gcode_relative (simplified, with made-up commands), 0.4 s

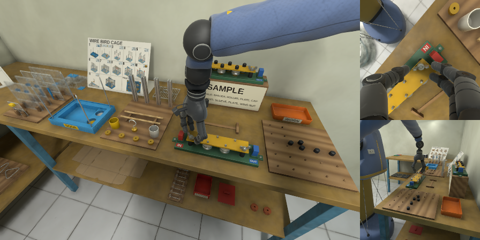R 570 140 71, 0 1 -100, 71 71 1, 50, tips 0 -37 176, 15 36 178, -15 35 178. Camera 135 28 545, 69 27 -67, 36 -93 0

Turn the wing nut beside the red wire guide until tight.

G91 G1 X15.4 Y2.5 Z-3.1 A0.1 B0.0 C8.0 S50.0
M100 (index) 0.0 -1.0 -0.2
